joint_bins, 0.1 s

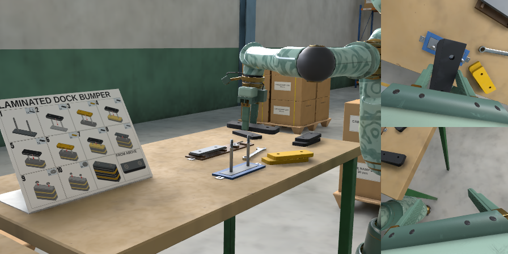R joints -28 70 43 106 -108 86 -64, 408 -482 147, 44 37 -82, 64 -77 0, 110. L joints 100 101 -92 126 -126 107 9, 320 462 158, 7 1 -100, 32 -95 1, 54. Torso joints 331. Base. Camera -619 1566 403, 73 -66 -17, -67 -74 0

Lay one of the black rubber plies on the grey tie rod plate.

128 128 128 128 128 128 128 255 128 126 128 125 128 128 152 111 128 128 128 128
